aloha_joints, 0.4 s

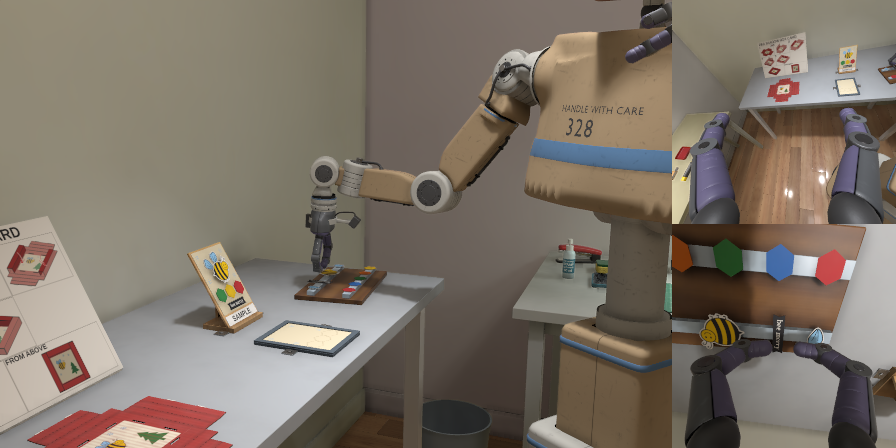R joints 20 23 58 73 -27 -101 -79, 281 -641 53, 2 -4 -100, 70 71 -2, 22, tips 0 -21 130, 0 18 130. L joints 95 71 -24 142 -79 19 -148, 347 235 537, 67 -58 -46, -71 -67 -21, 126, tips 0 75 146, 0 -74 147. Torso joints 632. Base. Camera 1108 801 484, -51 -84 -19, -86 52 0
[1.653, 1.246, -0.421, 2.474, -1.381, 0.333, -2.583, 1.00, 0.000, 0.075, 0.146, 0.000, -0.074, 0.147, 0.342, 0.406, 1.011, 1.275, -0.477, -1.763, -1.386, 0.17, 0.000, -0.021, 0.130, 0.000, 0.018, 0.130, 0.632, 0.000, 0.000, 0.000]

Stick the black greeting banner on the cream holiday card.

[1.654, 1.245, -0.422, 2.474, -1.382, 0.333, -2.582, 1.00, 0.000, 0.075, 0.146, 0.000, -0.074, 0.147, 0.367, 0.469, 0.996, 1.144, -0.448, -1.737, -1.374, 0.17, 0.000, -0.020, 0.130, 0.000, 0.019, 0.130, 0.632, 0.000, 0.000, 0.000]
